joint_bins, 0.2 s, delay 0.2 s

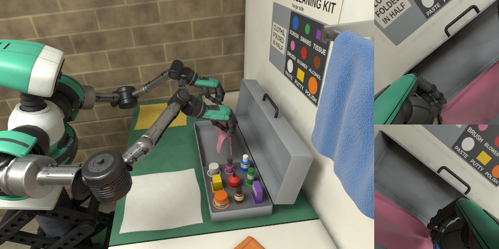R joints 106 22 -86 83 -136 67 -113, 699 -6 167, 30 5 -95, 95 3 30, 0, tips 15 44 122, 26 52 126, 5 55 126, -13 47 122, -27 49 110. L joints 70 35 -34 92 36 -73 26, 701 197 166, 30 -6 -95, -95 9 -30, 0, tips 15 -49 120, 27 -52 125, 3 -54 125, -13 -47 122, -28 -49 109. Torso joints 164. Base. Camera 546 -767 707, 2 84 -55, 99 -8 -10

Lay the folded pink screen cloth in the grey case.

128 128 128 127 128 128 128 0 128 128 128 128 128 128 128 128 128 128 128 128 128 128 128 128 128 128 128 128 129 128 0 128 128 128 128 128 128 128 128 128 128 128 128 128 128 128 128 128 128 128
